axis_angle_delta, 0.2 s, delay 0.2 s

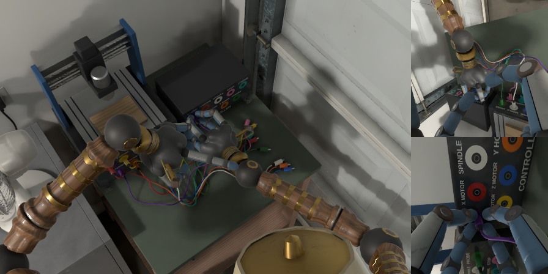R 873 110 915, 85 50 -19, -48 54 -69, 20, tips 0 -19 178, 21 0 179, 0 21 179, -19 0 178. L 624 140 1120, 17 -48 -86, -88 32 -35, 31, tips 0 26 163, 146 0 158, 0 -25 163, -146 0 157. Base. Camera 3 113 2301, 50 -2 -87, -9 -100 -3

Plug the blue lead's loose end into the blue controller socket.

right position: -3.7 -2.7 2.3; rotation: 0.50 0.66 -0.57 5.5; gripper: 2.2; thumb: 0.0 -0.3 0.1; index: 0.1 0.0 0.0; middle: 0.0 0.1 0.0; ring: -0.2 0.0 0.1
left position: -0.1 -0.1 0.1; thumb: 0.0 -0.1 0.0; index: 0.0 0.0 0.0; middle: 0.0 0.0 0.0; ring: 0.0 0.0 0.0
base: 0.0 0.0 0.0
